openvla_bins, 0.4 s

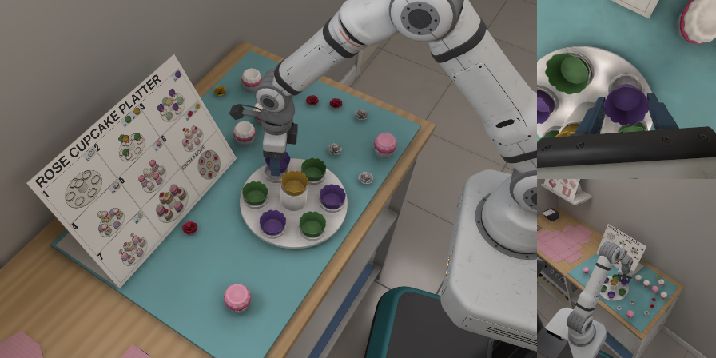R 20 -44 1308, 2 60 80, 12 -80 59, 57. Camera 1096, -1 -60 -80

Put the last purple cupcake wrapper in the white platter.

127 132 133 128 128 128 121
